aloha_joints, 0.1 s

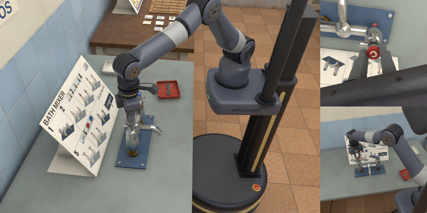R joints -40 52 51 0 77 -158, 513 379 1022, 0 0 -100, -31 95 0, 24. Torso joints 549. Base. Camera 430 1111 1732, -2 -75 -66, -100 1 2
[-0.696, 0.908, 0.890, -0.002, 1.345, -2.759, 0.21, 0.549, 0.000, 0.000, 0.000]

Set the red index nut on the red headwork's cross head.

[-0.696, 0.907, 0.902, -0.005, 1.326, -2.785, 0.00, 0.549, 0.000, 0.000, 0.000]
